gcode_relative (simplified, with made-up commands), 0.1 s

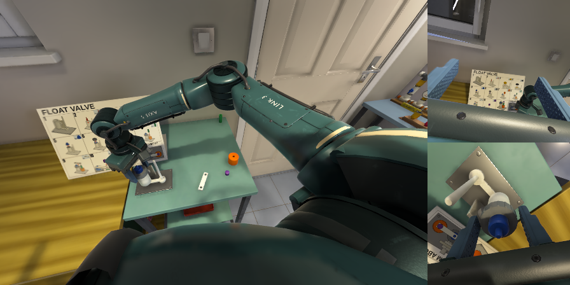R 479 33 99, 0 0 -100, -69 72 0, 57. L 286 354 565, 92 -39 -7, -39 -92 -1, 110. Base. Head -30 45. Camera 99 -41 535, 61 -35 -71, -50 -86 0

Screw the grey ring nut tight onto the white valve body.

T1 G91 G1 X-0.4 Y0.1 Z0.1 A0.1 B0.1 C0.5 S56.6
